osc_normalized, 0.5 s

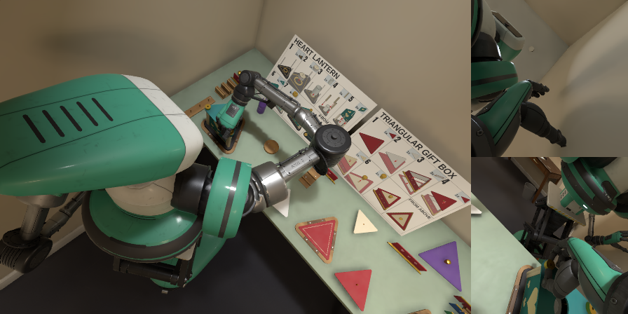R 346 -157 132, -2 1 -100, -92 38 2, 7, tips 17 32 107, 19 63 109, 6 45 71, -10 42 63, -22 40 57. L 223 305 240, 53 65 54, 3 62 -78, 96, tips 15 12 123, 21 -106 124, 4 -106 125, -13 -107 122, -28 -104 102. Base. Camera -99 -195 945, 40 0 -92, 22 -97 10

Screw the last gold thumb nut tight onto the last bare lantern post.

[0.000, 0.000, 0.000, 0.000, 0.000, 0.000, 0.74, -0.023, -0.052, 0.010, 0.012, 0.060, 0.011, 0.000, 0.000, 0.000, 0.000, 0.000, 0.000, 0.000, 0.000, 0.000, 0.000, 0.000, 0.000, 0.000, 0.000, 0.000, -1.00, 0.000, 0.000, 0.000, 0.000, 0.000, 0.000, 0.000, 0.000, 0.000, 0.000, 0.000, 0.000, 0.000, 0.000, 0.000, 0.000, 0.000, 0.000]
